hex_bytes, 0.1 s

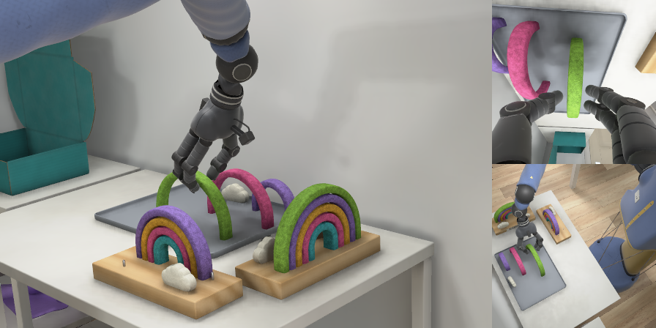R -115 464 1562, -32 89 32, -71 0 -71, 38, tips 0 -31 177, 15 30 178, -15 30 178. Camera 1389, -2 27 96, 100 6 0

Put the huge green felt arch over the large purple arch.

801800800800800800CDF8008218008007DF8008007DF800
